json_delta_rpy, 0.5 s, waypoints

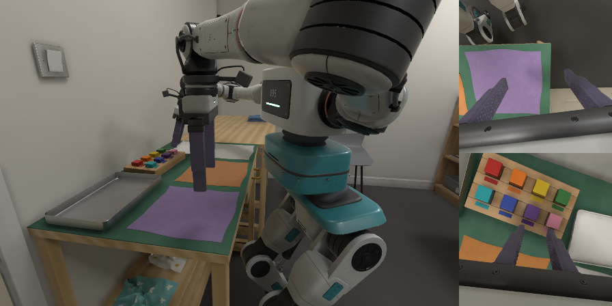R 444 -358 102, 28 -11 -95, -25 -97 4, 44. L 365 167 166, 0 0 -100, 27 96 0, 114. Base. Camera 403 622 357, -19 -93 -31, -98 20 -1

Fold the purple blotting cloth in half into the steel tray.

{"right": {"position": {"x": -17.6, "y": 72.5, "z": -5.1}, "rotation": {"roll": -0.3, "pitch": 4.4, "yaw": 19.3}, "grip": 0.37}, "left": {"position": {"x": 17.5, "y": -9.3, "z": -20.4}, "rotation": {"roll": -0.1, "pitch": 0.0, "yaw": -23.5}, "grip": 0.77}, "base": {"forward": -0.1, "left": 0.0, "turn_left": 0.0}}
